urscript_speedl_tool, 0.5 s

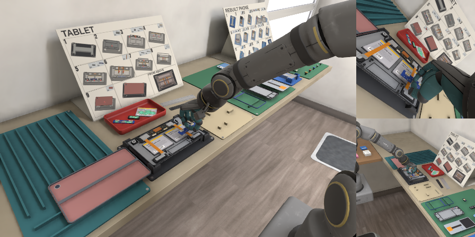R 50 409 540, 2 100 -1, -63 2 78, 0, tips 14 31 90, 16 47 91, 6 38 53. Base. Camera 1303, 2 57 82, 100 -4 0

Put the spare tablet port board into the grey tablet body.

speedl(in_tool([0.075, -0.036, 0.024, -0.03, 0.02, -0.07]), a=5)
rq_move(255)
set_thumb([0.000, 0.000, 0.000])
set_index([0.000, 0.000, 0.000])
set_middle([0.000, 0.000, 0.000])
set_base([0.000, 0.000, 0.000])
